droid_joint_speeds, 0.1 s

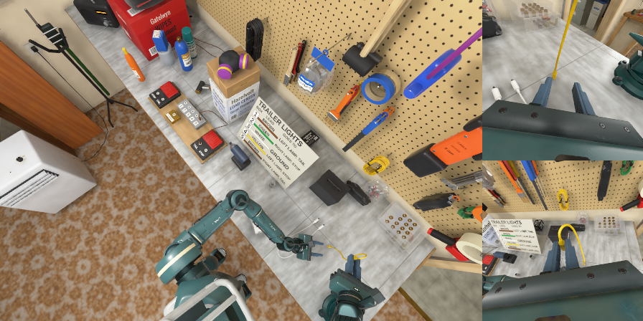R joints 142 52 -101 111 -89 64 48, 493 -160 475, 80 28 -53, 32 -95 -2, 10. L joints 83 7 -112 89 9 -33 -93, 525 -162 70, 58 -67 -46, -77 -64 -4, 40. Torso joints 504. Base. Camera 263 119 1274, 21 24 -95, 76 -65 0

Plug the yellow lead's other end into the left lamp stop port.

[0.00, -0.01, 0.00, 0.00, 0.00, 0.00, 0.00, 1.00, -0.05, -0.37, -0.18, -0.92, 0.16, 0.68, -0.13, 0.64, 0.000, 0.000, 0.000, 0.00]
